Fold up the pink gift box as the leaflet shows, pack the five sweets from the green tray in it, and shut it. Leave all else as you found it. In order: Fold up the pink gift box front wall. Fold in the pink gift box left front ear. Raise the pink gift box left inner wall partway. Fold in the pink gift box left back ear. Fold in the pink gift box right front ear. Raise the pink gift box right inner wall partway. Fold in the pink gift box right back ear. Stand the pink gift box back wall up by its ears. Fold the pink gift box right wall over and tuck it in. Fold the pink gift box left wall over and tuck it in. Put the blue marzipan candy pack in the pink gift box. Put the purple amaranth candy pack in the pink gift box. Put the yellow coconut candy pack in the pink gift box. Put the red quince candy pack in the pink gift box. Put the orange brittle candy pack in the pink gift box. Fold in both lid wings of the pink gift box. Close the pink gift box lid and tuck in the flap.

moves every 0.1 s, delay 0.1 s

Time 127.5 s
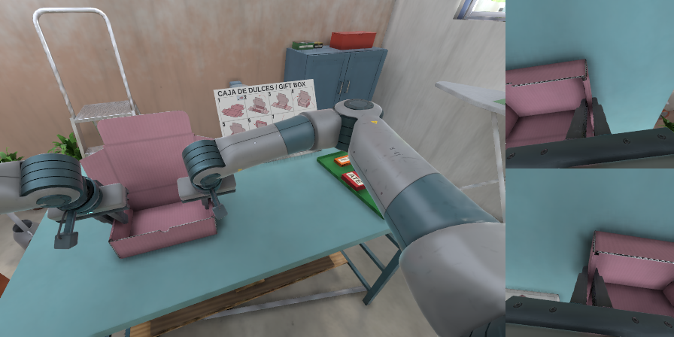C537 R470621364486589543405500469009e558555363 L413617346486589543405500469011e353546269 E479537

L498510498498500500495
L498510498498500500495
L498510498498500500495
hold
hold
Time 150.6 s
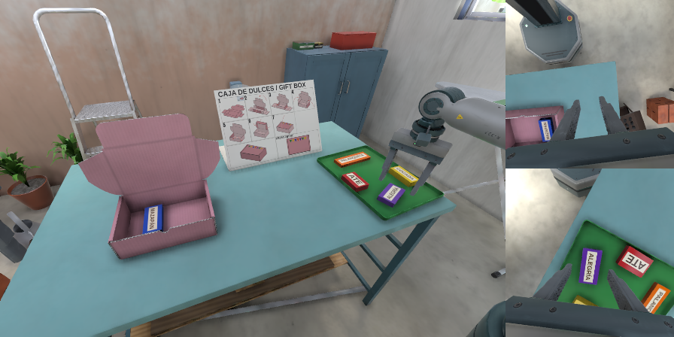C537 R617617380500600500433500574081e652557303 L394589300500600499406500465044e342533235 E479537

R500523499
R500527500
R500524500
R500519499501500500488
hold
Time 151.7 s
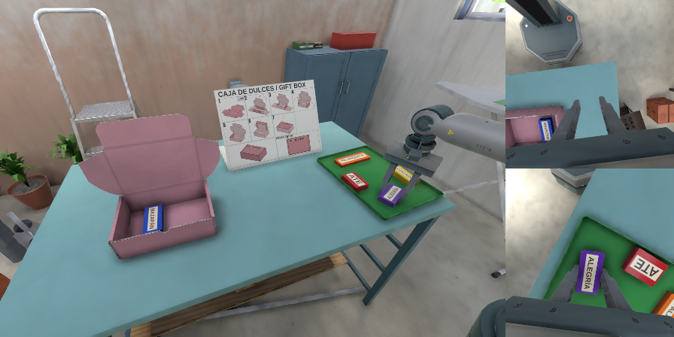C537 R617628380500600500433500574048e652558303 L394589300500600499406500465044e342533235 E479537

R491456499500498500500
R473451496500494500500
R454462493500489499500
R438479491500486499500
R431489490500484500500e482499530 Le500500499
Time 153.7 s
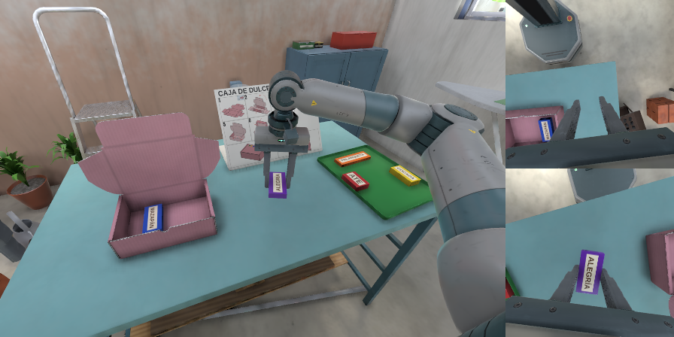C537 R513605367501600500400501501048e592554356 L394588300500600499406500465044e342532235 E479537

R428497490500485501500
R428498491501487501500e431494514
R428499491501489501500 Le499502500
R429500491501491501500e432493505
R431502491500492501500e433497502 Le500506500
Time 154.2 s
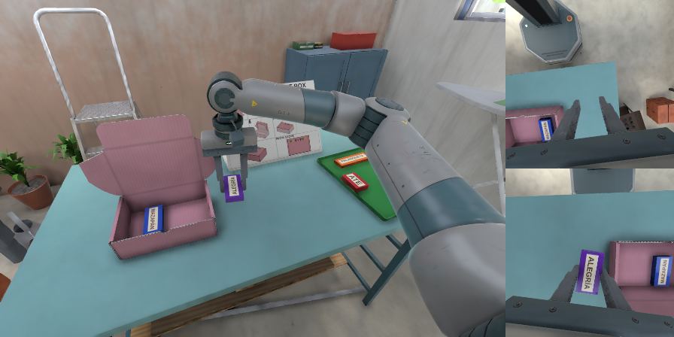C537 R482605363501600500402501481048e562554362 L394589300500600500406500465044e342534235 E479537

R437499493501493501500
R444499493501493501500
R452501494501494501500
R459501495500495501500
R473501497
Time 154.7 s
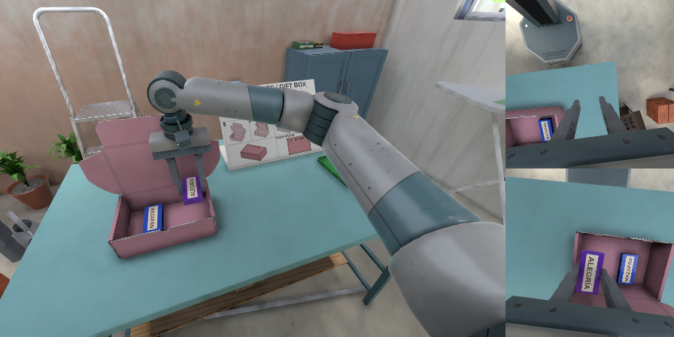C537 R457604360501600500404501471048e538551360 L395588300500600499406500465044e343533235 E479537

hold
hold
hold
R501500499
hold
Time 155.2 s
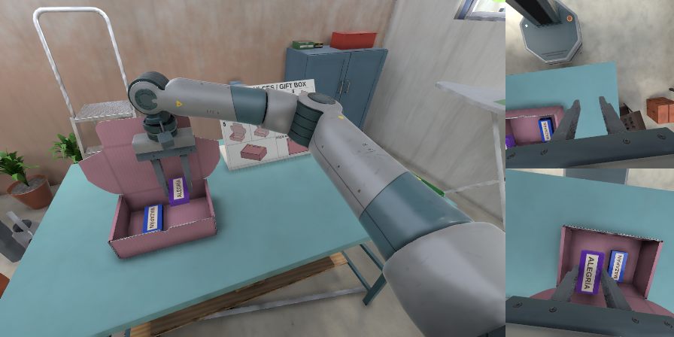C537 R451604360500600500405500469048e535551360 L395588300500600499406500465044e342533235 E479537

hold
hold
R501500499
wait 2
R501510499
R501520499
R501533499
R501539500
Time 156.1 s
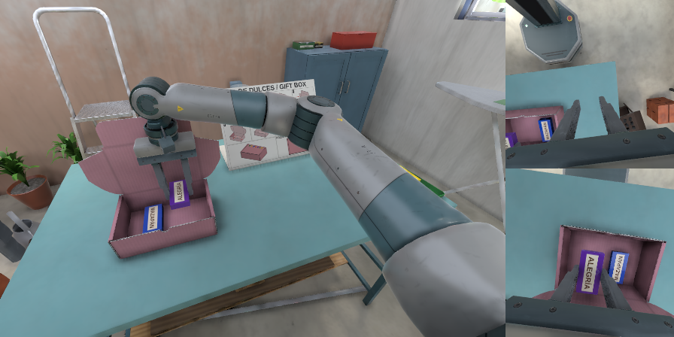C537 R451609359500600500405500469048e535554360 L394588300500600499406500465044e342533235 E479537

R501545500
R501547500
R501539500
R501527499
R500513499
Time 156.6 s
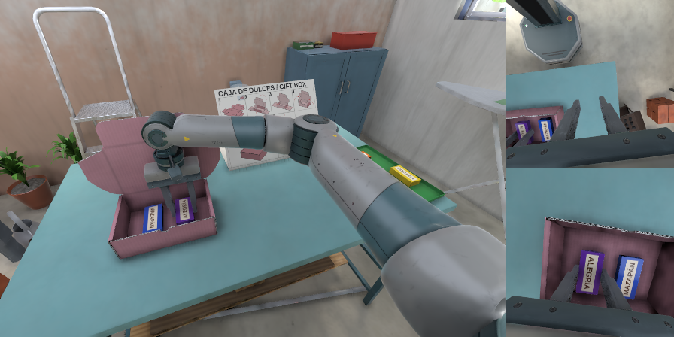C537 R451627360500600500405500469048e536564360 L395588300500600499406500465044e342533235 E479537

R500505499501500500515
hold
hold
hold
R501496499
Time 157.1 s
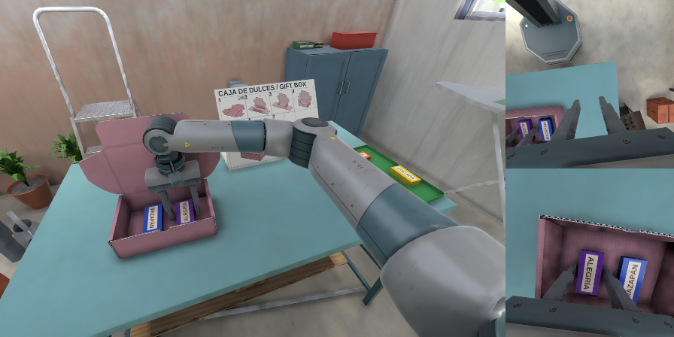C537 R451628359500600500405500469063e536565360 L394588300500600499406500465044e343533235 E479537

R501474500
R503450500500501500500
R511435501500503500503
R523438501500507500500
R543458503500512500500
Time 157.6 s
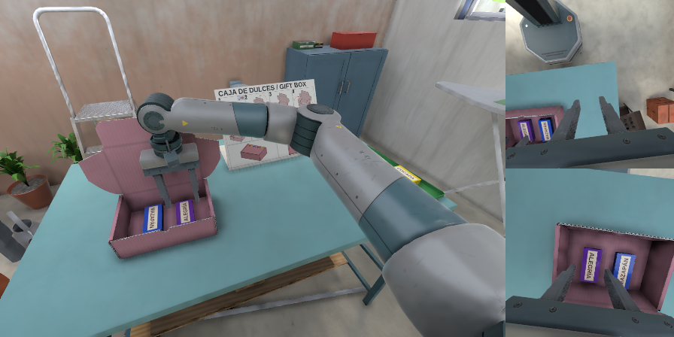C537 R454609360500600501404500472066e538554361 L395588300500600499406500465044e343533235 E479537

R561479505499518500500
R574494507499521500500
R578500508499523500507
R578502509499525500500
R578503510499528499500
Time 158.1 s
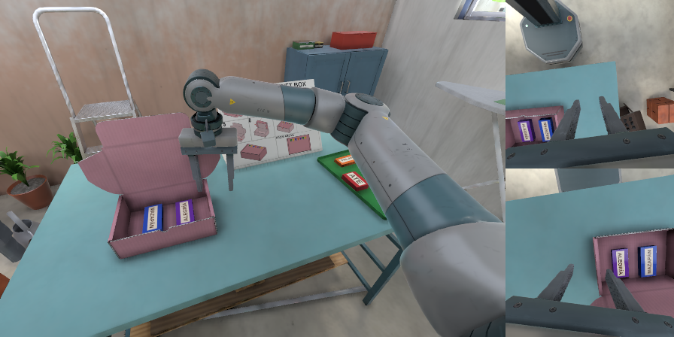C537 R483604363499600501400499502073e567553362 L394588300500600499406500465044e342533235 E479537

R578503512499531499500
R577504515500534499500
R576505517500537499500e568500479
R575505518500539499500
R575505518499540500500
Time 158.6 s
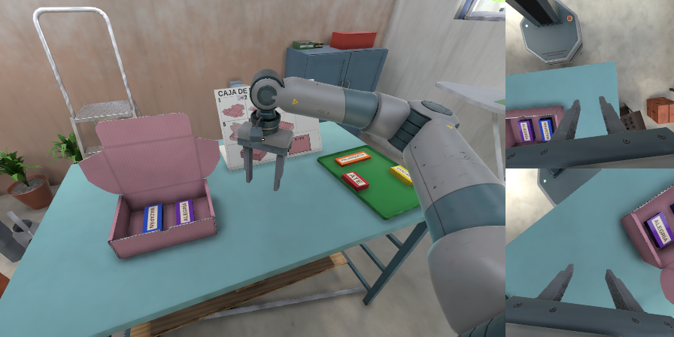C537 R515605370500600500414500551073e597554354 L394588300500600499406500465044e342533235 E479537

R575505519500540500500
R576506519500540500500
R575505519500540499500
R575505519500540499500
R575505519500540499500
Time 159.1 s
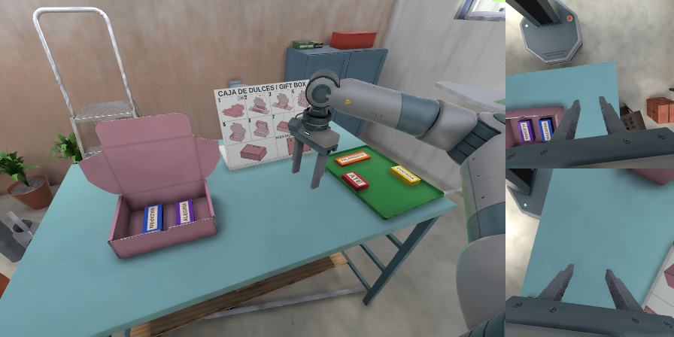C537 R547607379500600500458500591073e622556340 L394588300500600499406500465044e342533235 E479537

R575505519500540500500e538499466
R575505519500540500500e535498467
R575505520500540500500
R575505520501540499500
R575506519501540499500
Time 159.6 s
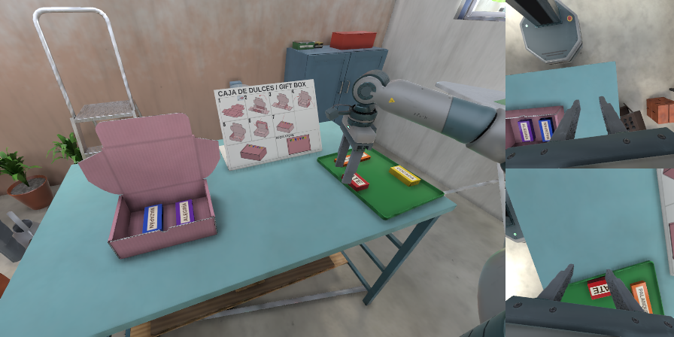C537 R580609388499600499518501598073e637556326 L394588300500600499406500465044e342533235 E479537

R575505519501540499500
R575505519500540499500
R575505519500540499500
R573505519500539499500
R570505518501538499500
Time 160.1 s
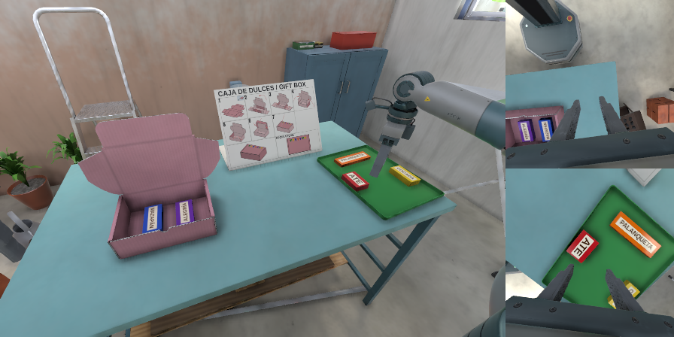C537 R612612396499600499570501571073e643557318 L394588300500600499406500465044e342533235 E479537

R565504517501535499500
R559504515501532499500
R551504513501528499500
R544503511501524499500e496497506
R529502508501515499500
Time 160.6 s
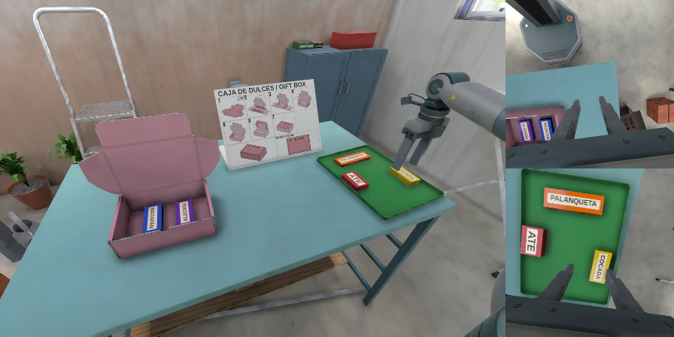C537 R637614403499600499595501531073e642557319 L394588300500600499406500465044e342533235 E479537

hold
R503501501501502499500
R500500500
hold
R500501499500500499492
